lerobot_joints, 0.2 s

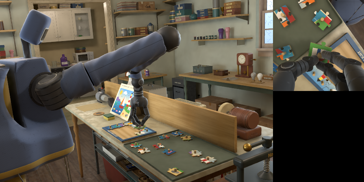R joints 113 25 -117 115 -66 12 51, 669 -55 112, -1 0 -100, -59 81 1, 0, tips 0 -11 176, 15 16 178, -15 4 177. Torso joints 641. Base. Camera -372 -1386 656, 60 78 -20, 78 -62 -8
{"j1.pos": 112.5, "j2.pos": 24.7, "j3.pos": -116.8, "j4.pos": 114.9, "j5.pos": -66.2, "j6.pos": 11.7, "j7.pos": 51.4, "grip.pos": 0, "thumb_x.pos": 0.0, "thumb_y.pos": -10.6, "thumb_z.pos": 176.1, "index_x.pos": 15.2, "index_y.pos": 16.2, "index_z.pos": 178.2, "middle_x.pos": -15.2, "middle_y.pos": 4.1, "middle_z.pos": 177.3, "t1.pos": 640.6, "forward.pos": 0.0, "left.pos": 0.0, "turn_left.pos": 0.0}

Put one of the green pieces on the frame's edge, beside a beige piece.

{"j1.pos": 110.3, "j2.pos": 22.7, "j3.pos": -114.4, "j4.pos": 114.0, "j5.pos": -67.5, "j6.pos": 10.8, "j7.pos": 70.0, "grip.pos": 0, "thumb_x.pos": 0.0, "thumb_y.pos": -6.9, "thumb_z.pos": 175.1, "index_x.pos": 15.2, "index_y.pos": 12.3, "index_z.pos": 177.1, "middle_x.pos": -15.2, "middle_y.pos": 2.3, "middle_z.pos": 176.6, "t1.pos": 641.1, "forward.pos": 0.0, "left.pos": 0.0, "turn_left.pos": 0.0}
